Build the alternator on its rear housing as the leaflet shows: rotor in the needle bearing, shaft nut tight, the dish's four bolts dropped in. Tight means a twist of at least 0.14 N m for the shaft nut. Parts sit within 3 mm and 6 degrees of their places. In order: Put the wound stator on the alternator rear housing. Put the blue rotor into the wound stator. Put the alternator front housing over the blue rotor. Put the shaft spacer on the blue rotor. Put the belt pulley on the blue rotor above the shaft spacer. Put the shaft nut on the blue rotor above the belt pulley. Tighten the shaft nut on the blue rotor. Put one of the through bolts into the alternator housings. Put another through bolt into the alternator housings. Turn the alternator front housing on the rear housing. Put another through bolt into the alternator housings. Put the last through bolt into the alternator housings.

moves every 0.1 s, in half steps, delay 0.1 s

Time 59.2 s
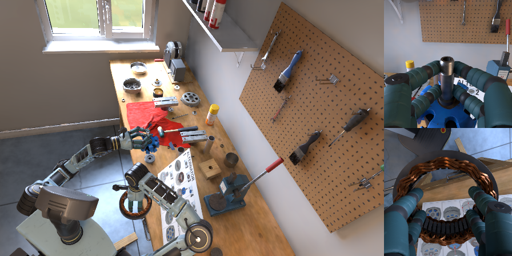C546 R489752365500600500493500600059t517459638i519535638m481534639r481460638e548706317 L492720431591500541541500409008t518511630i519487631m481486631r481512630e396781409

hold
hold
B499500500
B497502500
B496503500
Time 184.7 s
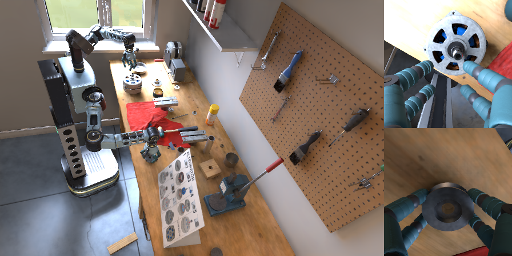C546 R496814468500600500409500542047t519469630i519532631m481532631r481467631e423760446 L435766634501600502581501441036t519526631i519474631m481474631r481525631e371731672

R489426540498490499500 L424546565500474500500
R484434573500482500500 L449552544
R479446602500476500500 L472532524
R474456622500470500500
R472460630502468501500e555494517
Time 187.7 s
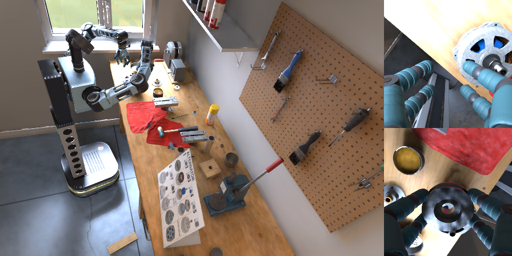C546 R466763616499600498431498428047t519469630i519532631m481532631r481467631e465730543 L422772646501600502589501455036t519526631i519474631m481474631r481525631e355736678

R486486547504488498500
hold
hold
hold
hold
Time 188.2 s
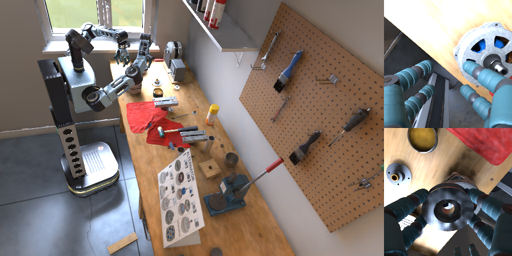C546 R463760627500600499438499421047t519469630i519532631m481532631r481467631e456729555 L421771646501600502589500455036t519526631i519474631m481474631r481525631e355736678

hold
hold
R499500494
hold
hold
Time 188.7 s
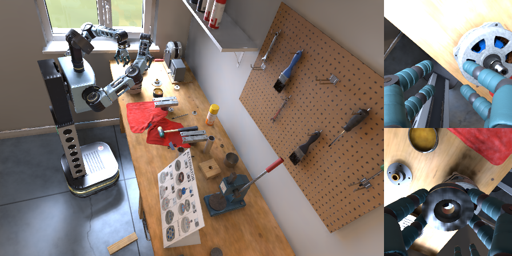C546 R463760628500600500438500421047t519469630i519532631m481532631r481467631e456729555 L421771646501600502589500455036t519526631i519474631m481474631r481525631e355736678

hold
hold
B500498503
B499494511
B498487522
B498479534
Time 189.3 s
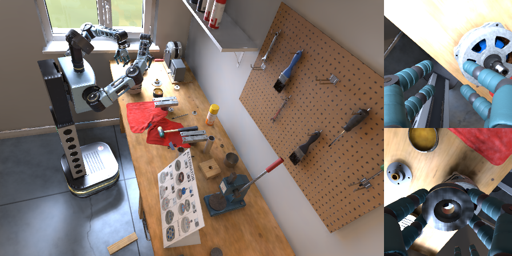C546 R463760628500600500439500420047t519469630i519532631m481532631r481467631e457729555 L421772646501600502590500456036t519526631i519474631m481474631r481525631e354736677

B498472545
B498466555
B497461563
B497457570
B497454575
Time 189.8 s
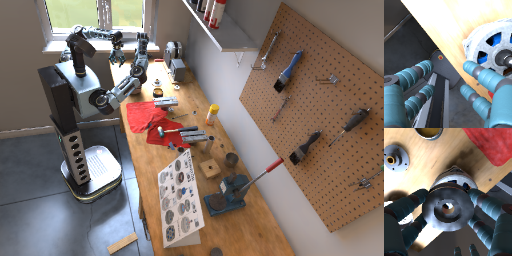C546 R456760631500600500454500411047t519469630i519532631m481532631r481467631e464729558 L412771641500600502596500472036t519526631i519474631m481474631r481525631e341736660

B498453579
B498452580
L501500498 B497452578
B497454575
B498457571
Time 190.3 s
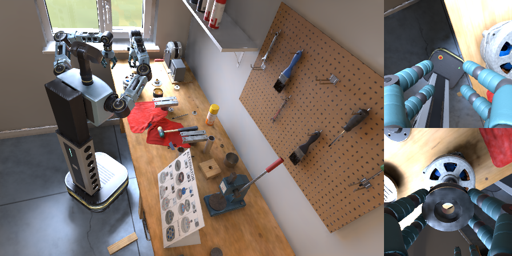C546 R444760634500600500482500402047t519469630i519532631m481532631r481467631e472729566 L399771631500600502600500501036t519526631i519474631m481474631r481525631e325736629

B498461565
B497466557
B497471547
B498478536
B499485525
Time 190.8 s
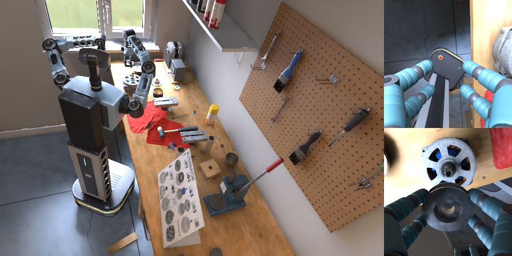C546 R435760633500600500504500400047t519469630i519532631m481532631r481467631e477729574 L391772620499600502597500524036t519526631i519474631m481474631r481525631e320736601

B499492513
hold
hold
hold
hold
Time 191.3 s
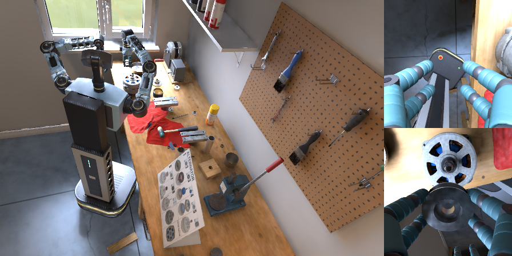C546 R433760633500600500509500400047t519469630i519532631m481532631r481467631e478729575 L390772618499600502596500528036t519526631i519474631m481474631r481525631e319736596

hold
R501504496
R490534500500498500500
R480562503500496500500
R482560501502496501500
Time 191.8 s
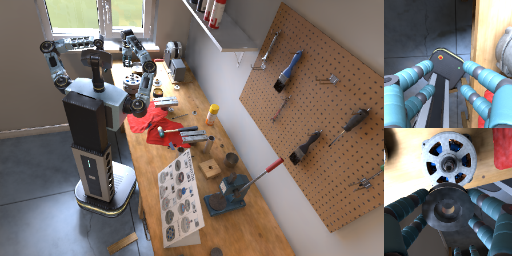C546 R432762633500600500509500400047t519469630i519532631m481532631r481467631e478729576 L390771617499600502596500528036t519526631i519474631m481474631r481525631e319736596

R490536500502496501500
hold
hold
hold
hold
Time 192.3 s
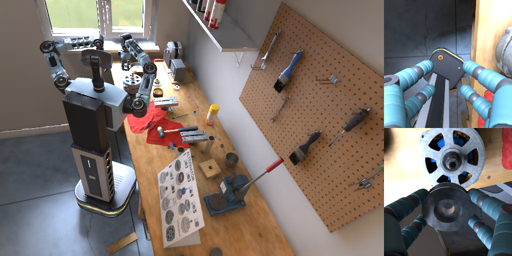C546 R430769634500600500512500401047t519469630i519532631m481532631r481467631e478733577 L390772617499600502596500528036t519526631i519474631m481474631r481525631e319736596

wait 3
R504498495
hold
hold
R502498497
hold
hold
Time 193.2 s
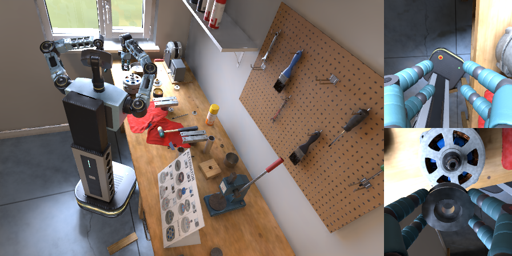C546 R430770634500600500512500401047t519469630i519532631m481532631r481467631e479733577 L390772617499600502596500528036t519526631i519474631m481474631r481525631e319736596

R511496489
R522496482
R522496482
R515498487
hold
hold
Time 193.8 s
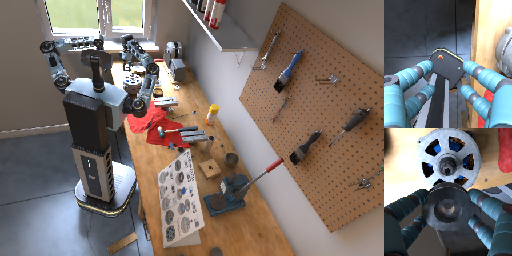C546 R433769632500600500512501401047t519469630i519532631m481532631r481467631e483733576 L390771617499600502596500528036t519526631i519474631m481474631r481525631e319736596

hold
hold
R512506497501500493500
R523514500501500483500
R530522500503500477500
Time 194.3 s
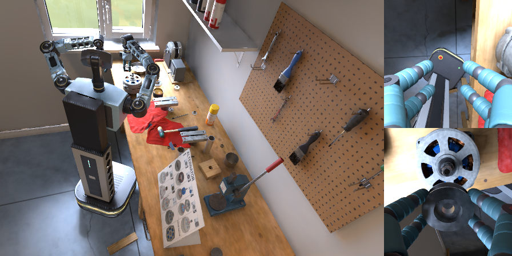C546 R433770632500600500512500401047t519469630i519532631m481532631r481467631e483733576 L390772617499600502596500528036t519526631i519474631m481474631r481525631e319736596

R532524502502500474500
R532524502502500474500e490496500
R530522500504500475500
R523520500503500482500
R512518497
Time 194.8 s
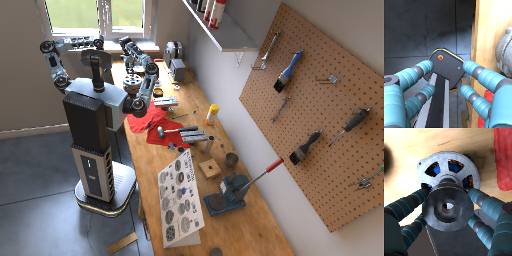C546 R440775633518598502512499401047t519469630i519532631m481532631r481467631e482733576 L390772618499600502596500528036t519526631i519474631m481474631r481525631e319736596

R507516498
R502512497
R504506498
R505502496
R508498496
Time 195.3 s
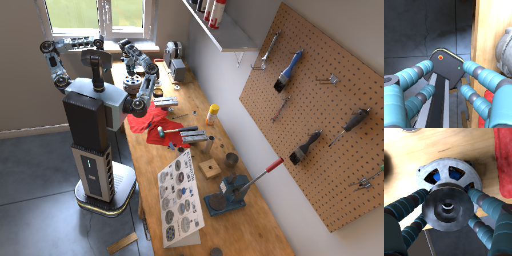C546 R441778633522598502512500401047t519469630i519532631m481532631r481467631e482734577 L390772617499600502596500528036t519526631i519474631m481474631r481525631e319736596

R510498497499500502500
R510498497498500509500
R508498499498500516500
R507500498498500522500
R508500496497500523500
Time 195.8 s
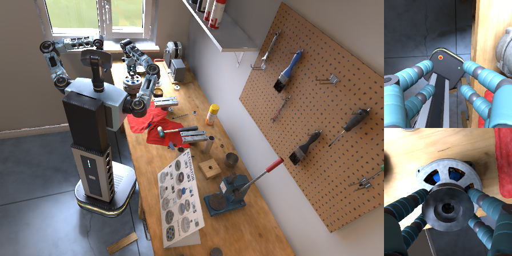C546 R442778633518598502512500401047t519469630i519532631m481532631r481467631e485735576 L389772617499600502596500528036t519526631i519474631m481474631r481525631e319736596

R505502496497500523500
R505502496498502522500
R502502497498500516500
R500502497
R500502497
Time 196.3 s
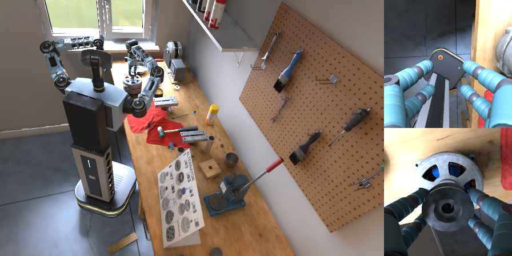C546 R443779633503600500511500401047t519469630i519532631m481532631r481467631e491737576 L390772617499600502596500528036t519526631i519474631m481474631r481525631e319736596

hold
hold
hold
R501510496
R501520496
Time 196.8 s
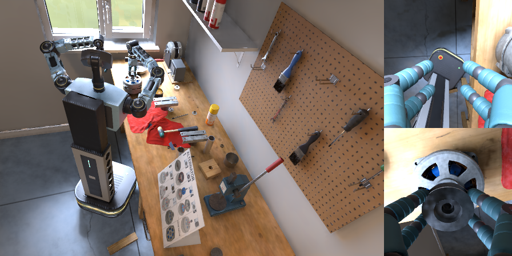C546 R442780633501600499512499401047t519469630i519532631m481532631r481467631e491738576 L390772617499600502596500528036t519526631i519474631m481474631r481525631e319736596

R501524496
R502522497
R502518497
R502514497
R501508496e500500500
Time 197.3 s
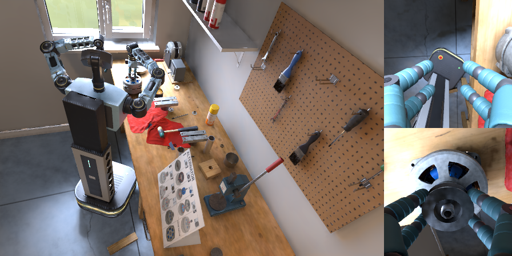C546 R443784633501600500512499401047t519469630i519532631m481532631r481467631e492740576 L390772617499600502596500528036t519526631i519474631m481474631r481525631e319736596

Re498494499
hold
hold
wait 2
R501500498t500508499i500485497m500486497r500515497
Rt500499500i500499500m500499500r500499500
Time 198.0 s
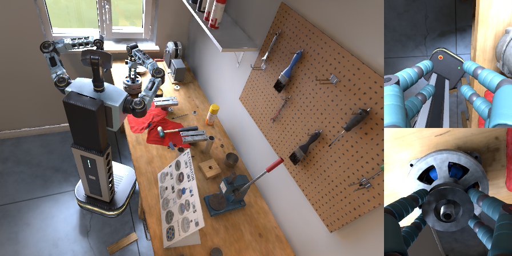C546 R443785633501600500512499401047t519469630i519532631m481532631r481466631e492739576 L390772617499600502596500528036t519526631i519474631m481474631r481525631e319736596

Rt500498500i500502500m500502500r500498500
Rt500496500i500504500m500504500r500496500
Rt500491500i500509500m500509500r500492500
Rt500490500i500509500m500510500r500491500
Rt500494500i500506500m500507500r500495500
Rm500502500r500499500
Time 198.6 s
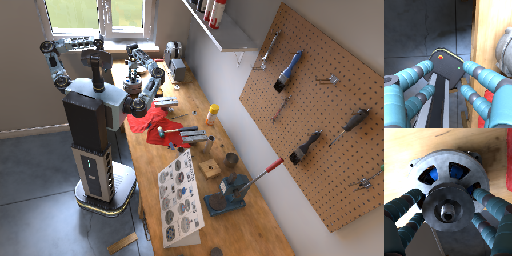C546 R443786633501600499512499401066t519458631i519541631m481541631r481458631e492740576 L390772618499600502596500528036t519526631i519474631m481474631r481525631e319736596

R501498496
hold
R501480496
R502448497
R519428492502514501500
R547430481502536501500
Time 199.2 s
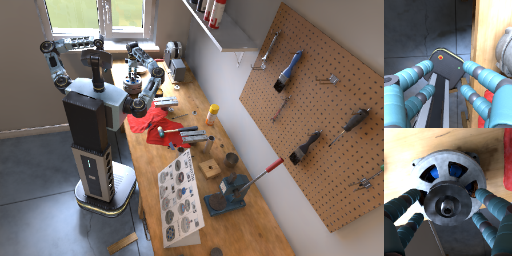C546 R443781633501600500512499401068t519458631i519542631m481542631r481458631e492738576 L390772618499600502596500528036t519526631i519474631m481474631r481525631e319736596

R582448470502560501500
R607470459500578500500e585488455
R624484454500590500500e594490444
R628492452499594502500
R630496449499596502500
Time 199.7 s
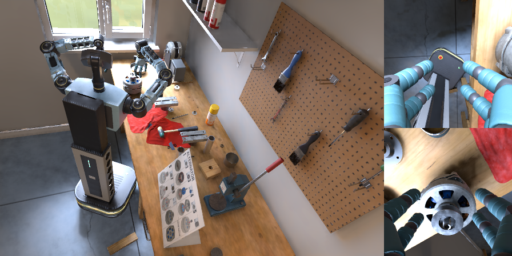C546 R461773627501600501465501406068t519458631i519542631m481542631r481458631e504734569 L390772617499600502596500528036t519526631i519474631m481474631r481525631e319736596

R632496448500596503500
R633496446503592502500e585508416
R635496443506586502500e581508406
R636494441509578502500
R636494438513572503500
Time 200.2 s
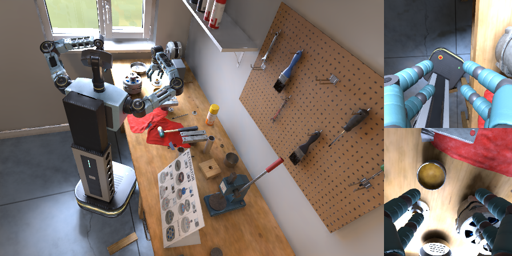C546 R488772617499600504416502446068t519458631i519542631m481542631r481458631e523736552 L390771617499600502596500528036t519526631i519474631m481474631r481525631e319736596

R635494437516568502500
R633494436519566502500
R633494436519566502500
R632494438519566502500
R632494438517566501500
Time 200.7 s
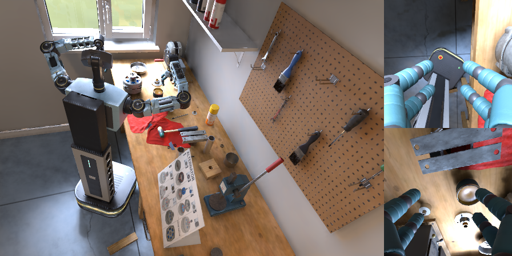C546 R515770605502599516400503491068t519458631i519542631m481542631r481458631e536742529 L390771617499600502596500528036t519526631i519474631m481474631r481525631e319736596

R630494434517566501500
R628492429517568498500
R621490422519570495500
R616488413517572491500
R609486405517572488500
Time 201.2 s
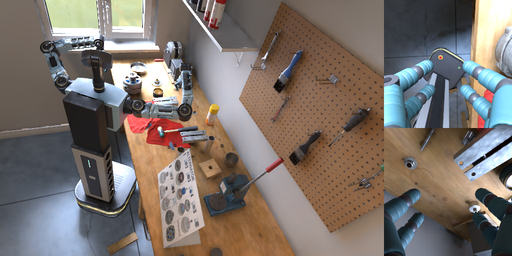C546 R542769591512596526408501538068t519458631i519542631m481542631r481458631e539749510 L390771617499600502596501528036t519526631i519474631m481474631r481525631e319736596

R604486401515572487500
R601484399515574484500
R601484399515574484500e487534445 Le502500501
R601482399513574483500e487532452
R583486415511562486500e489528466
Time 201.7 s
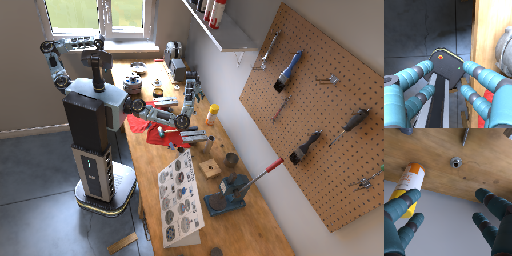C546 R564766571534591525438501579068t519458631i519542631m481542631r481458631e537756494 L390771617499600502596501528036t519526631i519474631m481474631r481525631e319736596

R552492446507540491500
R522496474
hold
hold
hold
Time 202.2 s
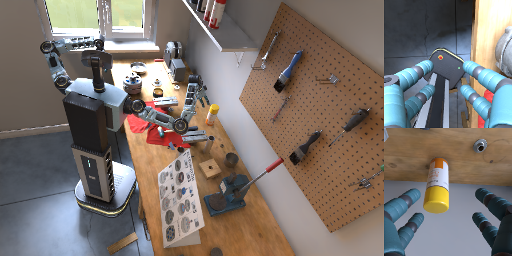C546 R573765563543588521458500591068t519458631i519542631m481542631r481458631e535759490 L390771617499600502596501528036t519526631i519474631m481474631r481525631e319736596

hold
hold
R496498499
hold
hold
R496496499
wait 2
